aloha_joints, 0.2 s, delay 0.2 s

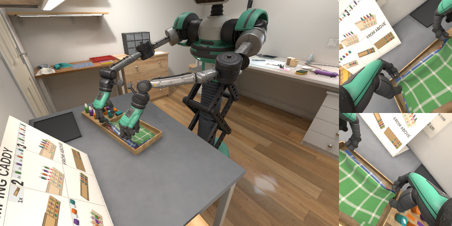R joints 70 25 -71 52 65 -56 13, 653 -170 70, -18 0 -98, 95 24 -18, 27, tips 15 26 124, 23 68 125, 6 68 125, -10 40 66, -21 39 60. L joints 73 13 -81 55 53 -60 47, 635 37 75, -17 -5 -99, -99 3 16, 27, tips 15 -26 124, 24 -68 125, 6 -69 125, -10 -41 66, -21 -39 60. Torso joints 298. Base. Camera 882 557 512, -57 -63 -52, -74 68 -2
[1.278, 0.225, -1.412, 0.958, 0.923, -1.044, 0.827, 0.28, 0.015, -0.026, 0.124, 0.024, -0.068, 0.125, 0.006, -0.069, 0.125, -0.010, -0.041, 0.066, -0.021, -0.039, 0.060, 1.218, 0.438, -1.243, 0.903, 1.134, -0.973, 0.218, 0.28, 0.015, 0.026, 0.124, 0.023, 0.068, 0.125, 0.006, 0.068, 0.125, -0.010, 0.040, 0.066, -0.021, 0.039, 0.060, 0.298, 0.000, 0.000, 0.000]

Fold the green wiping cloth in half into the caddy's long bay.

[1.314, 0.307, -1.441, 1.122, 0.896, -1.073, 0.920, 0.29, 0.015, -0.026, 0.125, 0.023, -0.068, 0.125, 0.006, -0.068, 0.125, -0.010, -0.041, 0.066, -0.021, -0.040, 0.060, 1.235, 0.539, -1.272, 1.087, 1.110, -0.968, 0.323, 0.28, 0.015, 0.026, 0.124, 0.023, 0.068, 0.125, 0.007, 0.068, 0.125, -0.010, 0.040, 0.066, -0.021, 0.039, 0.060, 0.298, 0.000, 0.000, 0.000]
